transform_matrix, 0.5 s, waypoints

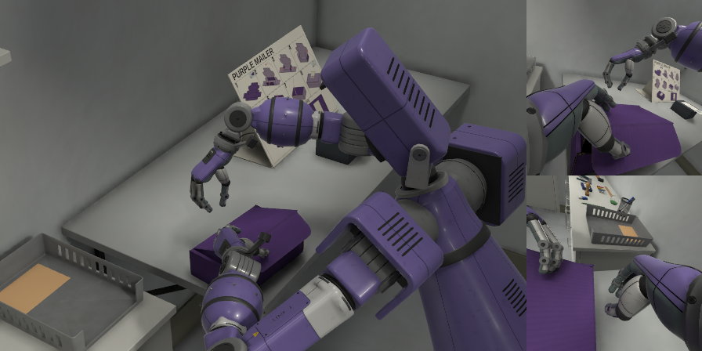R 634 12 135, -21 0 -98, 47 87 -10, 20, tips 15 29 124, 21 64 125, 4 64 125, -12 65 121. L 473 70 131, 9 -82 -57, -99 -1 -14, 73, tips 15 -2 124, 21 -90 125, 4 -91 125, -13 -97 122. Base. Camera -507 1188 1273, 54 -64 -54, -77 -64 0
right matrix: -0.855 0.475 -0.208 0.634 0.486 0.874 -0.005 0.012 0.179 -0.105 -0.978 0.135; gripper: 0.020; thumb: 0.015 0.029 0.124; index: 0.021 0.064 0.125; middle: 0.004 0.064 0.125; ring: -0.012 0.065 0.121
left matrix: -0.114 -0.990 0.088 0.473 -0.573 -0.007 -0.820 0.070 0.812 -0.144 -0.566 0.131; gripper: 0.073; thumb: 0.015 -0.002 0.124; index: 0.021 -0.090 0.125; middle: 0.004 -0.091 0.125; ring: -0.013 -0.097 0.122
base: 0.000 0.000 0.000

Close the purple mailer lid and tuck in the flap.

right matrix: -0.855 0.475 -0.208 0.633 0.486 0.874 -0.005 0.012 0.179 -0.105 -0.978 0.135; index: 0.021 0.065 0.125
left matrix: -0.059 -0.997 0.048 0.484 -0.577 -0.005 -0.817 0.070 0.814 -0.076 -0.575 0.145; gripper: 0.082; thumb: 0.015 0.002 0.124; index: 0.021 -0.096 0.125; middle: 0.004 -0.095 0.125
